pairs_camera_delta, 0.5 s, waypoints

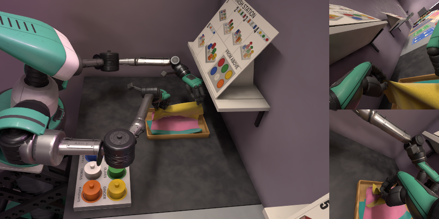R -36 -12 1295, -4 68 74, 40 -66 63, 0, tips 16 47 121, 22 57 125, 4 58 124, -13 54 122, -27 56 109. L 155 -37 1292, 26 93 27, -59 -7 80, 0, tips 14 -45 122, 21 -56 126, 4 -56 124, -13 -52 122, -27 -54 109. Base. Camera 1694, 10 -77 -64

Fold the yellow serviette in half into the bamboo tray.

R: position x=+5 y=-35 z=-10 rotation rx=+1.2 ry=+2.0 rz=+0.8 thumb thumb_x=+1 thumb_y=+11 thumb_z=-5 index index_x=-1 index_y=-10 index_z=-4 middle middle_x=-1 middle_y=-2 middle_z=-1 ring ring_x=+0 ring_y=+1 ring_z=+0 little little_x=+0 little_y=+0 little_z=+0 | L: position x=-2 y=-27 z=+4 rotation rx=-3.2 ry=+1.8 rz=-1.4 thumb thumb_x=+3 thumb_y=-14 thumb_z=-6 index index_x=+0 index_y=+13 index_z=-5 middle middle_x=+1 middle_y=+3 middle_z=-2 ring ring_x=+0 ring_y=-1 ring_z=+0 little little_x=+0 little_y=+0 little_z=+0 | base forward=+0 left=+0 turn_left=+0.0
